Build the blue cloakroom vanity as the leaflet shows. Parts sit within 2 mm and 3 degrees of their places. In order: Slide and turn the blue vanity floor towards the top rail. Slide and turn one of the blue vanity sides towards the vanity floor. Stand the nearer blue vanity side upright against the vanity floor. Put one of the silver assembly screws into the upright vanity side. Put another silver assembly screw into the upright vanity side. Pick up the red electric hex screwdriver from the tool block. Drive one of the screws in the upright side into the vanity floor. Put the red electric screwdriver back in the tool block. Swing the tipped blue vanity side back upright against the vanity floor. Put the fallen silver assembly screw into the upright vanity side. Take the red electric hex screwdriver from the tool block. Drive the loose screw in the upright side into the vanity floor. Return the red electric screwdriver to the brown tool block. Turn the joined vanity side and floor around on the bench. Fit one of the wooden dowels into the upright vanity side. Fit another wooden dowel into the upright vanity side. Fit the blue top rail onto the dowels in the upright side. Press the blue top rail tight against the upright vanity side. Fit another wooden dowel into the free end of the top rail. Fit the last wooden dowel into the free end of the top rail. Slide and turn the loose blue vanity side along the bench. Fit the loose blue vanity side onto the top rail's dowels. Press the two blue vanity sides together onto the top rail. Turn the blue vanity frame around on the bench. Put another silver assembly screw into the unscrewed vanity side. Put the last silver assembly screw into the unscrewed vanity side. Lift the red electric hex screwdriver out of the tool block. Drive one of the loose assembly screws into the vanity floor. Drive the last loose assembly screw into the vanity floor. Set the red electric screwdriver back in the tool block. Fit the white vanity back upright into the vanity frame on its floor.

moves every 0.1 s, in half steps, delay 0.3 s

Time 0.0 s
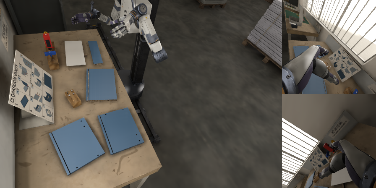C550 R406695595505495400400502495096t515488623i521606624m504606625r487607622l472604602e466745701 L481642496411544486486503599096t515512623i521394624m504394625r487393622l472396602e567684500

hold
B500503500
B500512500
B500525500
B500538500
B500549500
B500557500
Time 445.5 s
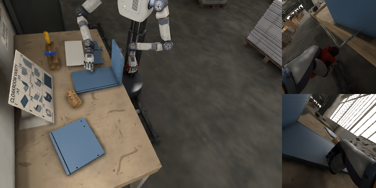C550 R443750506507588453514453413000t521544580i517551625m506544574r490540566l478539560e404694621 L520767536493599489472508596002t513465622i521443623m504453621r487446622l471439609e597717584

R499546506 L498498494499500498500
L498498494499498498500
L500500496499498498500
L502500496500498500500
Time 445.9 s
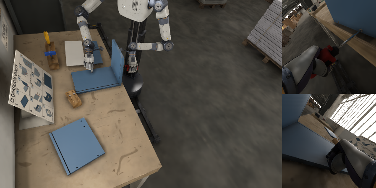C550 R442750506507588453514453413000t521544580i517551625m506544574r490540566l478539560e404694621 L520767537492599492473506596002t514465622i521443623m504453621r487446622l472439609e598717583

L505500497
L508500497
L512500500
Ri501492497 L513500501t502474489
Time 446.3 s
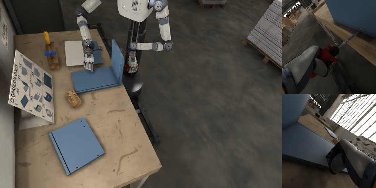C550 R442750506508588454514453413000t521544580i517550625m506544574r490540566l478539560e404694621 L520767537491599494473504596002t515465622i521442623m504453621r487446622l472439609e598716583

L515502502498498501500
hold
Ri501493497
Ri501493497
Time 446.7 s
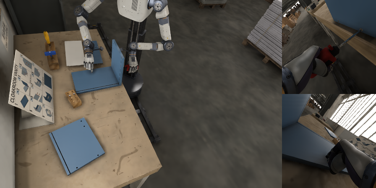C550 R443750506508588454515453413000t521544580i517550625m506544574r490540566l478539560e404694621 L521766537492600494473504596001t515464621i521442623m504453621r487446622l473439609e600716584

Ri501493497
Ri501493497
Ri501493497
Ri501493497
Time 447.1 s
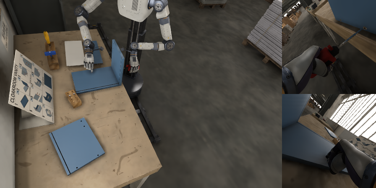C550 R443750506508588454515453413000t521544580i517550625m506544574r490540566l478539560e404694621 L522766538491599493472505596001t515464621i521442623m504453621r487446622l472439609e601716584

L498500497
Ri501494497
hold
L498502497
hold
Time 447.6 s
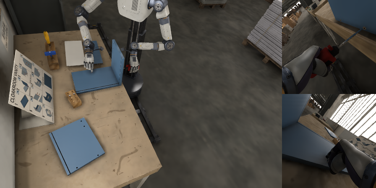C550 R443750506508588454515453413000t521544580i517550625m506544574r490540566l478539560e404694621 L522767538491599492472505596001t515464621i521442623m504453621r487446622l472439609e601716584

hold
R498542504 L506500498
R498534504i501494498 L515500505
R499522506 L525494513498504501500t501475490
R499508506i501495498 L530486521496506505500
R497494507 L530470533488510510500
R498480508 L531452542479512511500e568458518
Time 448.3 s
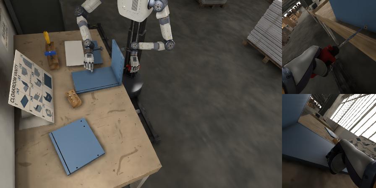C550 R443750506508589454515454413000t521544580i517550625m506544574r490540566l478539560e403693621 L524766539491599493472505596001t515464621i521442623m504453621r487446622l472439609e604714586

R497466518i500498499e474468504 L542442544472510501500e562456520
R497454528i499502501e467464516 L558444539472504489500e552460519
R492450543 L568452533476498477500
R490452551i500502501 L569462527482496471500
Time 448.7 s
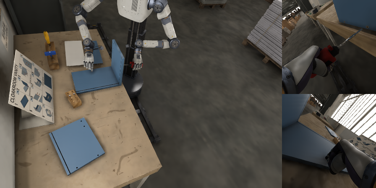C550 R442748507507590456515456411000t521544580i518545623m506544574r490540566l478539560e400689621 L531759545484597483479513597001t515464621i521442623m504453621r487446622l472439609e617707589

R490458544i500502501 L564468523487496465500
R494470532 L562474522491496463500
R496484517 L559476522493496462500
L556478521495498463500e512492530
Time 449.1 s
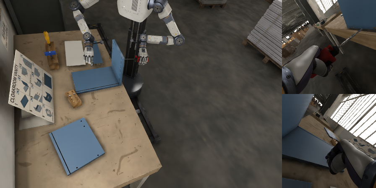C550 R441738516507590457515456411000t521544580i517547624m506544574r490540566l478539560e393683628 L545750551499595468482532593001t515464621i521442623m504453621r487446622l472439609e624701593

R500502500 L553478521498498463500e511494550
L549480521501498464500e510496560
L540484518500498469500e506496546
L527488513500500478500e503496531
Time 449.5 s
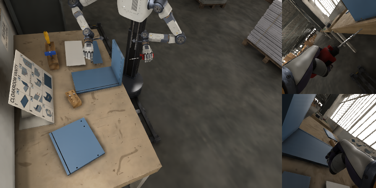C550 R440735519507590457515456411000t521544580i518547624m506544574r490540566l478539560e391681630 L557745555523590463489540591001t515464621i521442623m504453621r487446622l472439609e627699598

L515494505500500488500
hold
hold
L498498501
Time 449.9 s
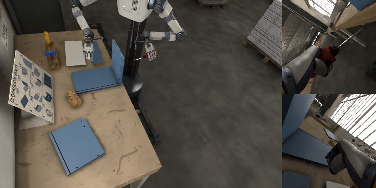C550 R440735519507590457515456411000t521544580i518547624m506544574r490540566l478539560e391682630 L566742558540584464497541591001t515464621i521442623m504453621r487446622l472439609e628698605

hold
B500499497
R500500500 B498497489
B494493477
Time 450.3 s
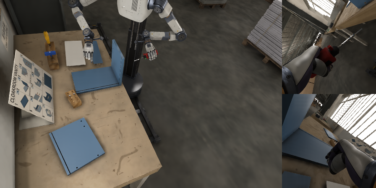C550 R440735519507590457515456411000t521544580i518547624m506544574r490540566l478539560e391682630 L566742558541584463497541591001t515464621i521442623m504453621r487446622l472439609e628699605

B491489465
B488486453
B486483443
L499498503 B485479435
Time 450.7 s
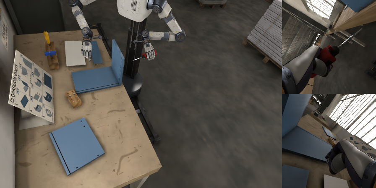C550 R432735527504590457509456411000t521544580i518547624m506544574r490540566l478539560e389682641 L559742558538584461502541591001t515464621i521442623m504453621r487446622l472439609e624699602

B484476428
B484473423
B486471420
B487470419
